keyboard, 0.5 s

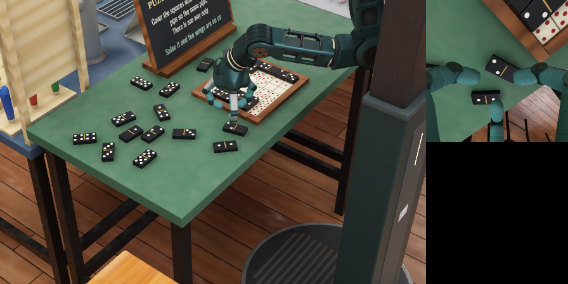R 42 1108 1448, 0 100 0, 91 0 -41, 46, tips 0 -31 137, 27 16 136, -27 16 136. Base. Camera 1168, 0 64 77, 100 0 0

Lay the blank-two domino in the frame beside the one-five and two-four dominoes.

> f48 x1
